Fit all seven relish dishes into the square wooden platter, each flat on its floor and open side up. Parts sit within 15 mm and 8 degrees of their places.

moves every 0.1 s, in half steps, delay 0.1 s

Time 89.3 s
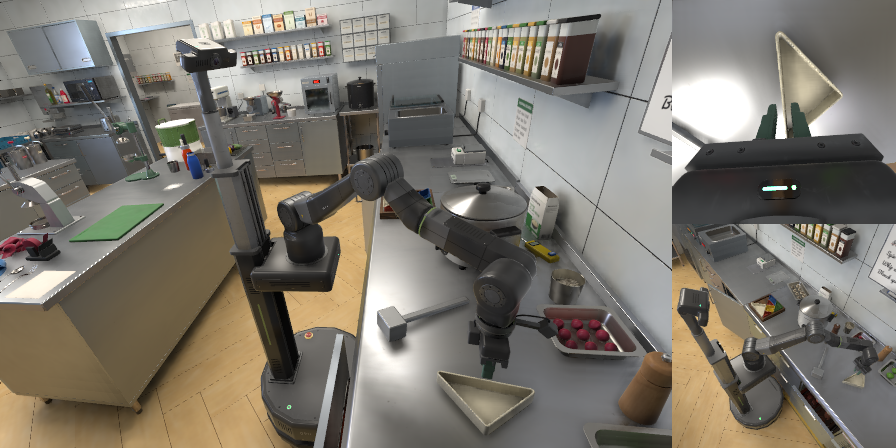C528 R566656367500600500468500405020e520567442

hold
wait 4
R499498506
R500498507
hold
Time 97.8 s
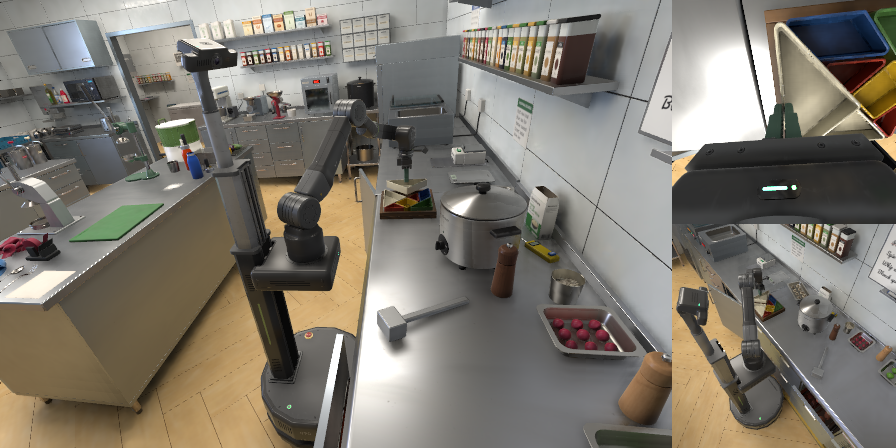C528 R575651630500600500483500401003e510552577

R499498498
R499502498
R498508497
R496508498
R496508498
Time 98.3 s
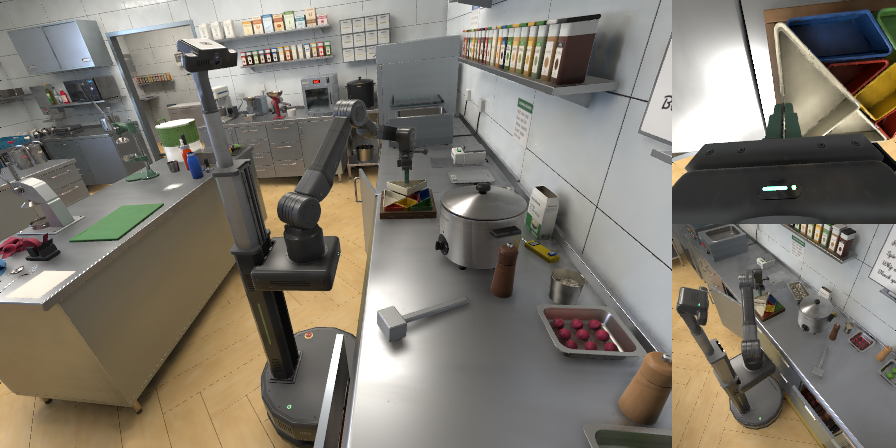C528 R575653630500600500483500401003e510552578

R498508497
R498508497
R498506497
R497506495
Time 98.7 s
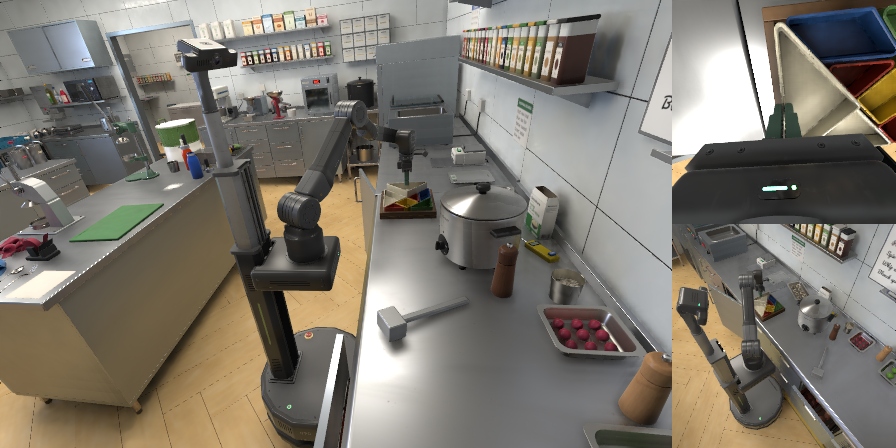C528 R575655630500600500483500401003e511553578

R497506495
R497506495
R498508497
R499508498
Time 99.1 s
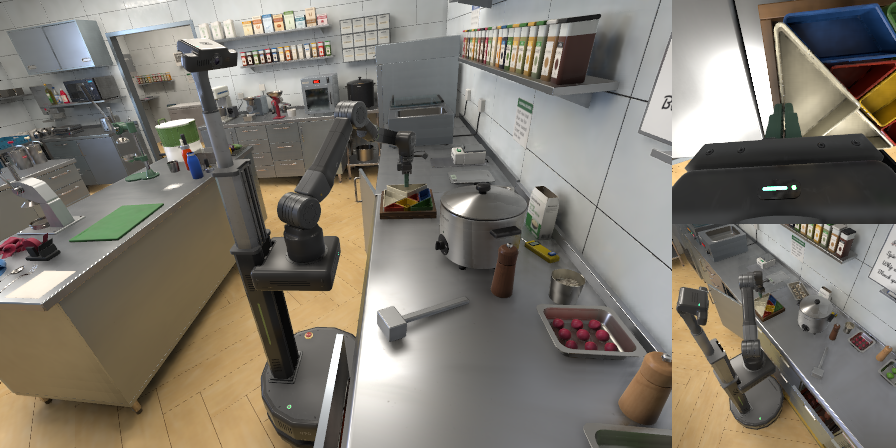C528 R575657629500600500483500401003e511554578

R499508498
R496506498
R496508498
R497508499
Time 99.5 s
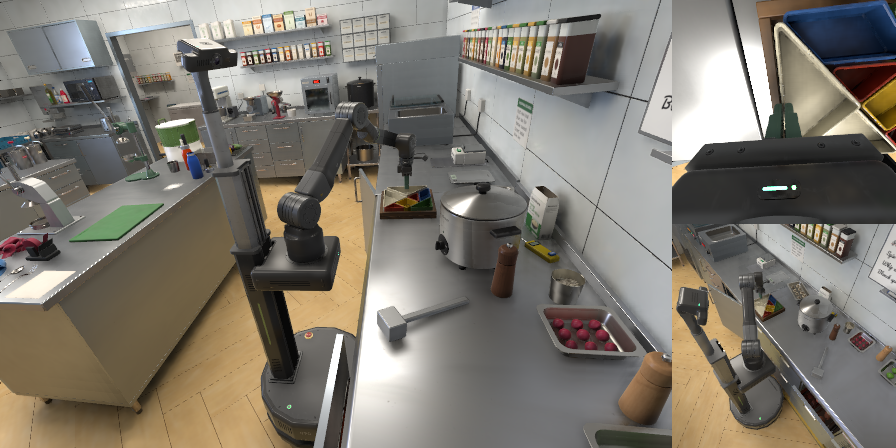C528 R575660629500600500483500401003e512555579

R499508498
R499504498
R498502497
R496500498
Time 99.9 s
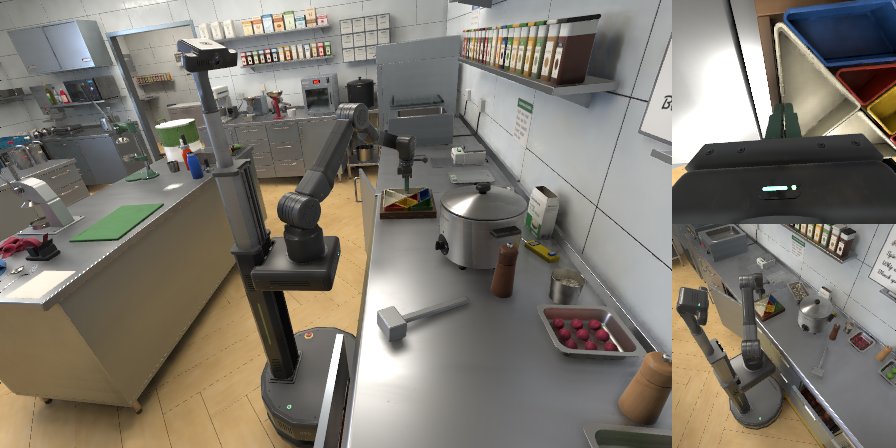C528 R575662629500600500483500401003e512556579

hold
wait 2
R499500498500500500517
hold
hold
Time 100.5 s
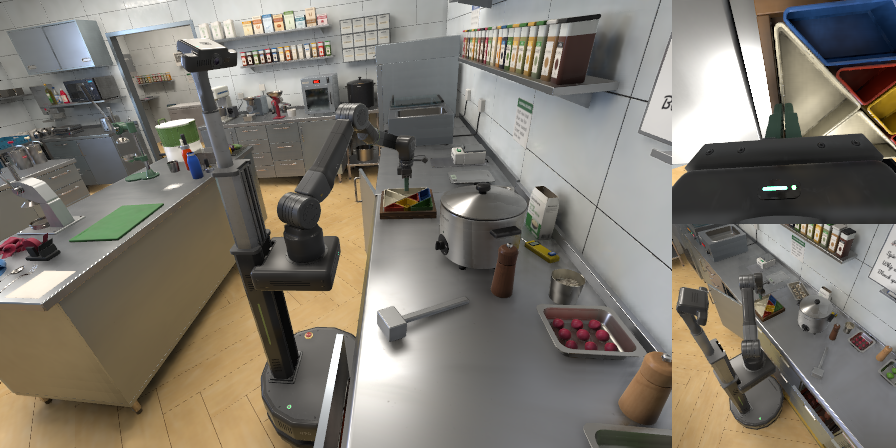C528 R575662629500600500483500401006e512556580

hold
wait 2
R497486499
R497470499
R496446498
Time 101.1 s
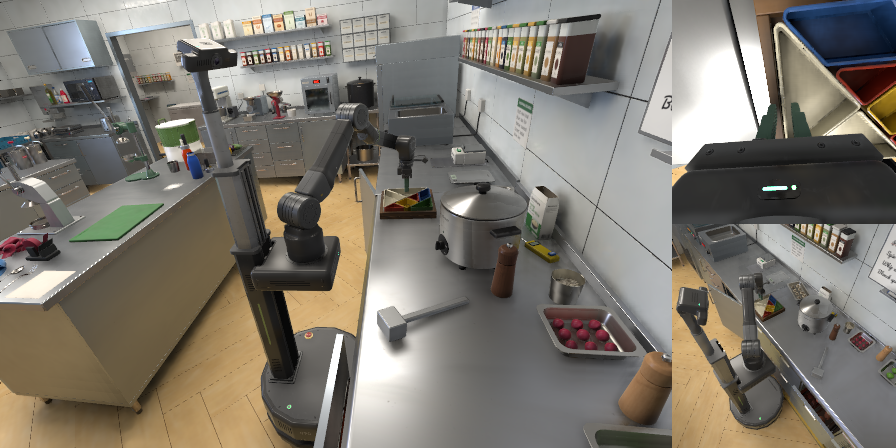C528 R575662629500600500483500401020e512556579

R493428493
R486412485
R476408477
R471420473
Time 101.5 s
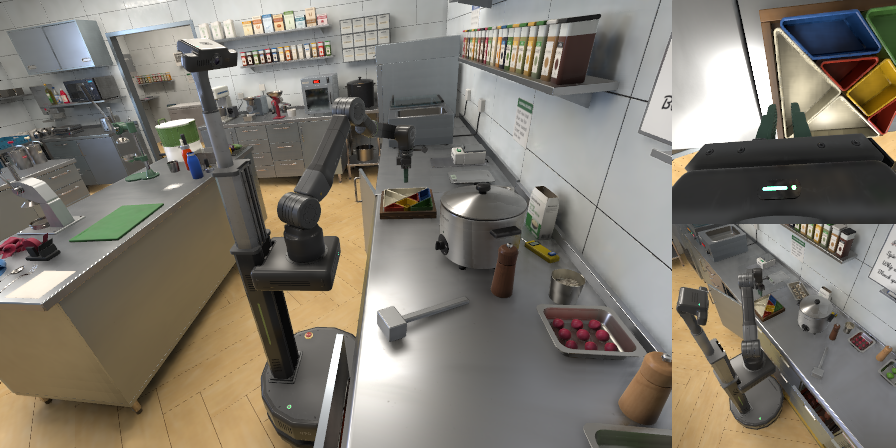C528 R574647628500600500483500401020e508548575

R470440471
R480464479
R488482489
hold
